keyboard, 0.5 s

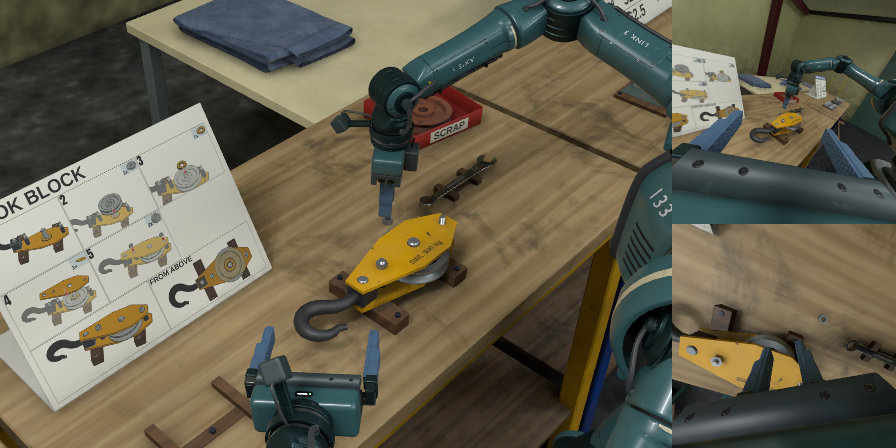R 82 885 1147, -2 100 0, 15 0 99, 32. L -19 735 693, 13 7 99, 99 -8 -12, 110. Base. Camera 996, 0 63 78, 100 0 0

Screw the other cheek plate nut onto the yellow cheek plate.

R> d7 f44 w67 i1 q53 l1
